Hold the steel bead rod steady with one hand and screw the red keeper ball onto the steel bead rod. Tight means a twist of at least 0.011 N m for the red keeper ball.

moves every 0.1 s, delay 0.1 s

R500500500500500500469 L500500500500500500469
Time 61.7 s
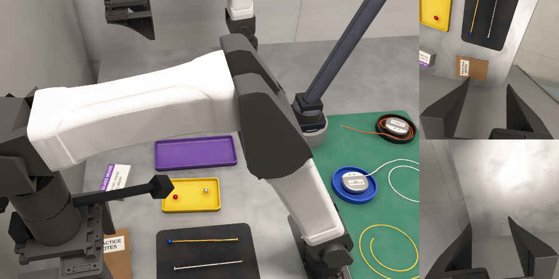C546 R465630467502600500516500401075 L466630317501600501516501401075

R501501493500496500500 L503501500
R503502483499491501500 L506503501500500499500
R505504471498485502500 L511504502500500498500
R505505463498481502500 L514504501500500497500
R505506459497479502500 L516504502
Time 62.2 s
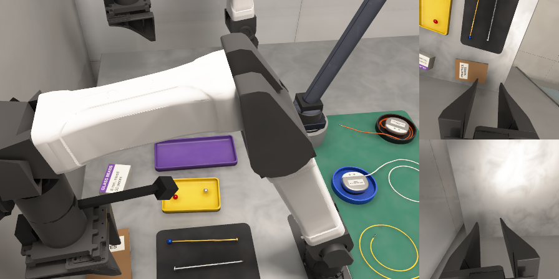C546 R466631459500600498530498405044 L469632318504600501515500401044

R506507458497478502500 L517505502500500498500
R507508458497477502500 L518505502500500498500
R509507458498477502500 L517505501500501497500
R510506457498477502500 L517505502500501497500
R509506456497478501500 L516505503500501498500
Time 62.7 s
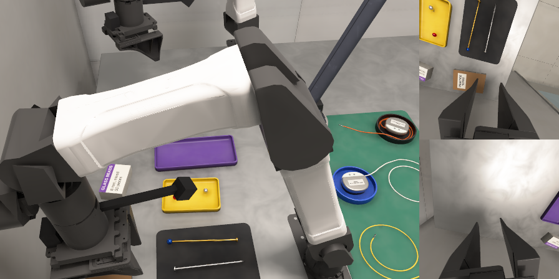C546 R469634443498600494557497418044 L476634319508600501515500401044

R506505457497478502500 L517505502500501498500
R504504458497477502500 L517504502500501498500
R505504458497477502500 L517504503500501497500
R506505458497477502500 L517504502
R507507457496478502500 L517505502500501498500
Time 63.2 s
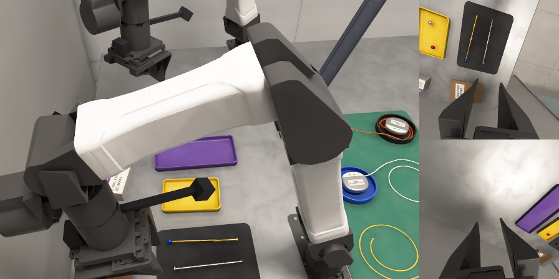C546 R471636425498599490581496441044 L483636320512599502515500401044

R508508457496477502500 L518506502500501498500
R508508456496477502500 L518506502500501497500
R508508456497477502500 L518505503500501497500
R508507456497478502500 L517504503
R508507456497477502500 L518504503500501498500
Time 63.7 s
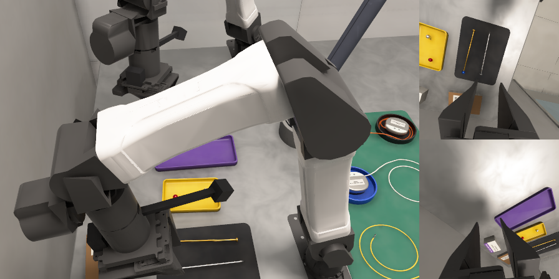C546 R475639405499599484597497475044 L491639321516599503514500401044

R508507456496477502500 L518505502500501498500
R507506456496477502500 L517506501500501497500
R507505456496478502500 L517506502500501497500
R507505456496478502500 L517506503500501497500
R508506457496477502500 L517506502
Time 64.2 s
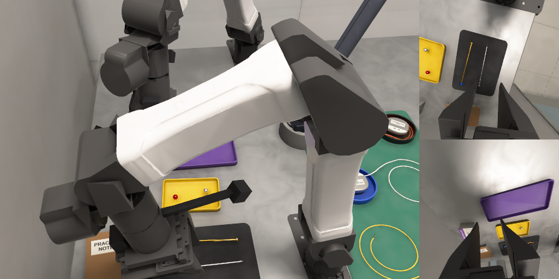C546 R477641388502598479600499504044 L498641322520598503513501401044

R508507459497477502500 L517505502500501498500
R508508459497477502500 L517505502500501498500
R508508459497478502500 L516505503500501497500
R508507462497480501500 L515505503
R508506469497483501500 L512504501499501498500
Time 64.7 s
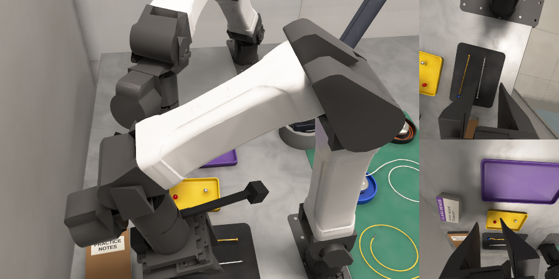C546 R480643371506597474593504536044 L505643324524597504512501401044

R506504479498488500500 L509502500
R505502489 L506501500
L503500500500500500500
R501502498
hold
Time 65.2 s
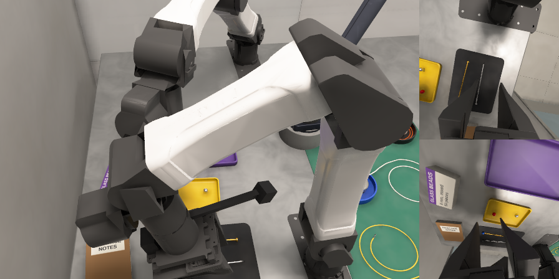C546 R482644364509596473588506547044 L508644324526596504512500401044

hold
hold
R505507498501491498478 L501506503500500500476
R508512496501484497500 L500513506
R510516494500479495500 L500518509
R510516493499478495500 L499520510
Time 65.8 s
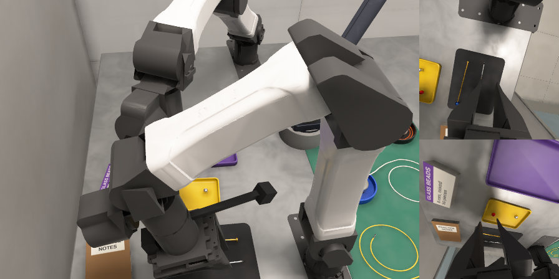C546 R483646363512596474584504555022 L508645325526597503512500401020

R510515492499478495500 L500520509500499500500
R509513493498481495500 L501519507
R506509495499487496500 L501513505
R506506497 L500508504
hold
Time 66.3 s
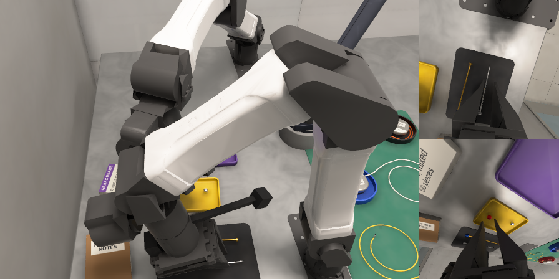C546 R485652361525594478565500576022 L508653328525597503513500401020

R501502499500498500500
hold
hold
hold
R502504501500500499497 L501507503
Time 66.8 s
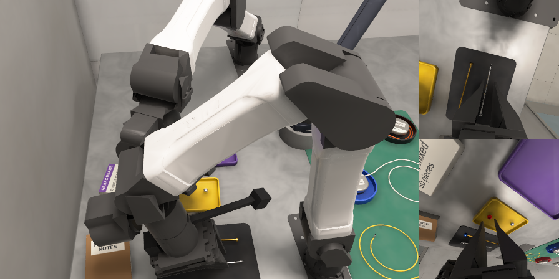C546 R486651360526594478563501578022 L507653328525597503513500401020

R503506501 L502512503
R504508502 L502515503
R501505502 L501513502
R502501500
R502498498 L501507502
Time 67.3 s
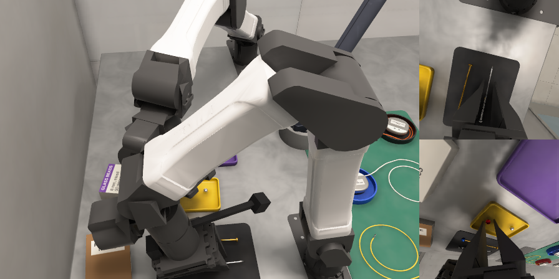C546 R486655361527594479563499577019 L508657329526597503513500401020

L501507502
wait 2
R498495498499500500500
R496494498
R498495497
R499500498500500500500
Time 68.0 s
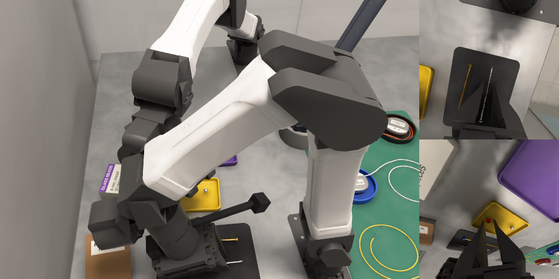C546 R486653360526594478563500578019 L508657329525597503513500401020

hold
R498503501
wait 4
R500503500
R500503500500500500500
hold
hold
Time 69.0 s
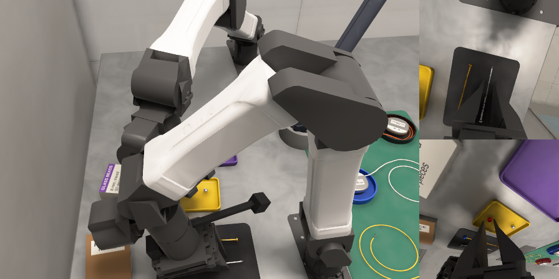C546 R486654360526594478563501578019 L508657329525597503513500401020

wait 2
R499503500
R499505501
hold
R501503501
hold
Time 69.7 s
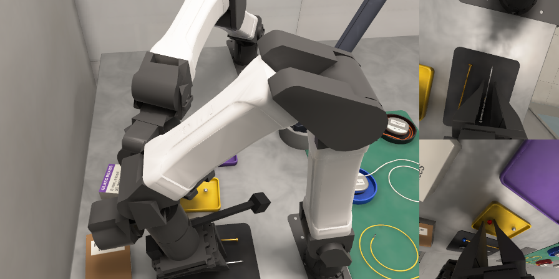C546 R486655360526594478563500578019 L508657329525597503513500401020

hold
hold
hold
hold
hold
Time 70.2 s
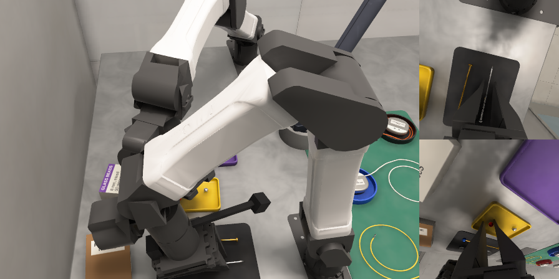C546 R486655360526594478563501578019 L508657329525597503513500401020

hold
hold
hold
hold
hold
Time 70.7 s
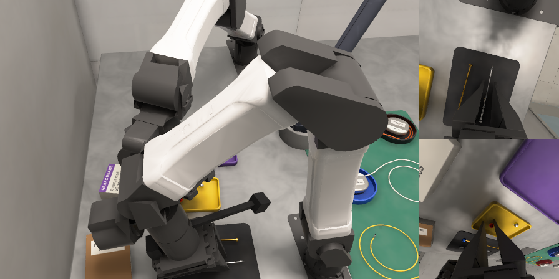C546 R486655360526594478563501578019 L508657329525597503513500401020

hold
hold
hold
hold
hold
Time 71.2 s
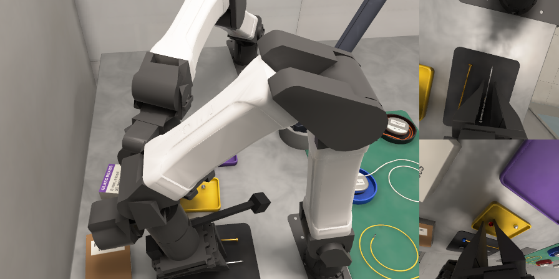C546 R486655360526594478563501578019 L508657329525597503513500401020

hold
hold
hold
hold
hold
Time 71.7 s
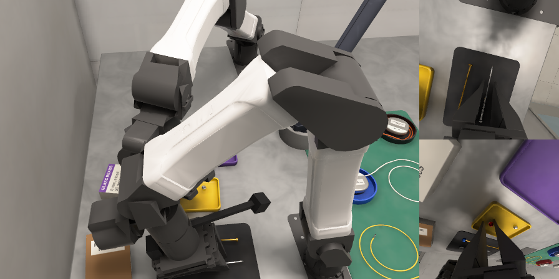C546 R486655360526594478563501578019 L508657329525597503513500401020

R504497499
R508494498
R506496499
R504499499
hold
R502499499
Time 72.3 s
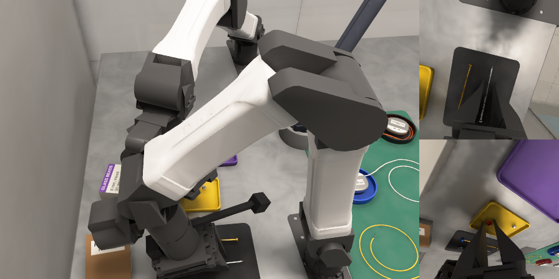C546 R487655360526594478563500577019 L508657329525597503513500401020

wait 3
R502497498
R503496498500500501500
R503497498
R502499499500500500500
R500500499
hold
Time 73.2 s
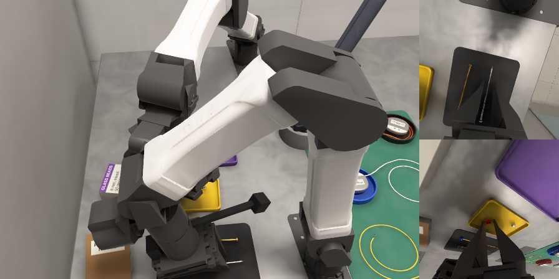C546 R488655360526594479563500577019 L508657329525597503513500401020

hold
hold
hold
R501502500501500500493 L500506502500500500493
hold
R500501500500500500496 L500505501500500500495
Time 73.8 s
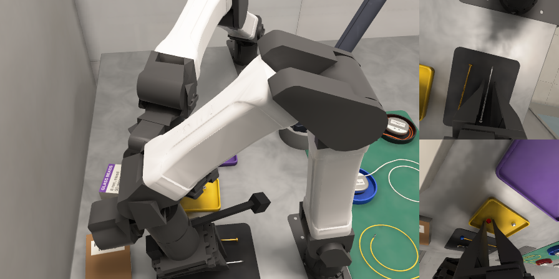C546 R488654360526594479563500578012 L508657329525597503513500401013

hold
R502502500500500500497 L500506501500500500497
hold
L500505501
hold
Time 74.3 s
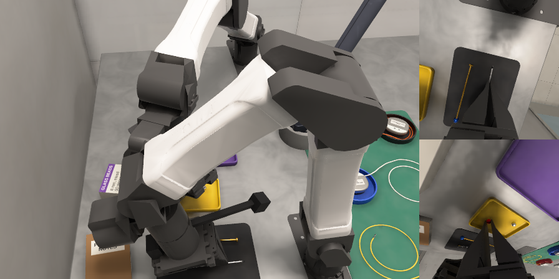C546 R488654359526594478563500577009 L508657329526597503513500401002

L500505501501500500497
hold
hold
R497493506501500500500 L500505502500500500504
R492485513501501500500
R489477525
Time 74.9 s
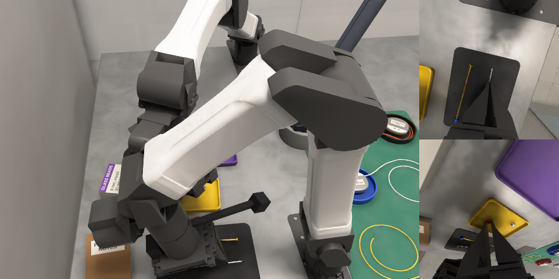C546 R487653361526594479563499577009 L508657329526597503512500401002

R483471537500501501500
R482473549
R483478555
R485486558500501500500
R487491558
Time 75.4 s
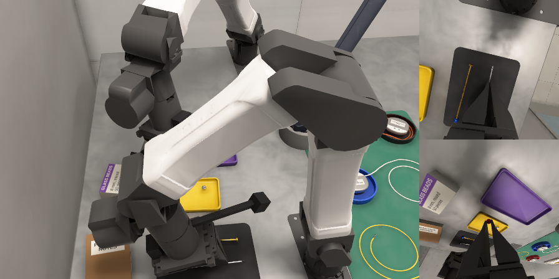C546 R481644378525595479564500577009 L508657329526597503512500401002

R488495560 L500505501
R489497562
R490499563499500500500
R492502562
R494504561
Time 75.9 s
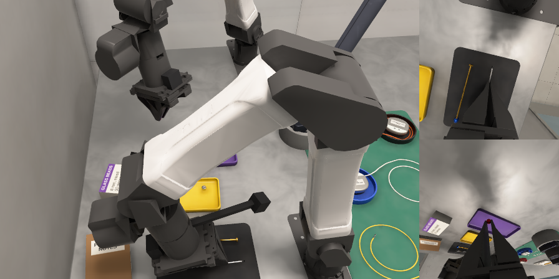C546 R475643407525595479565500576009 L508657329526597503512500401002

R495508560499501499500
R497514553
R499521546
R503526532
R506527519
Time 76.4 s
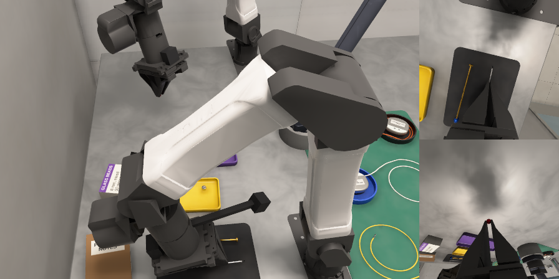C546 R473648428525594479565499576009 L508657329526597503513500401002

R506523507
R506518501
R503510499
hold
R502502499499500499500
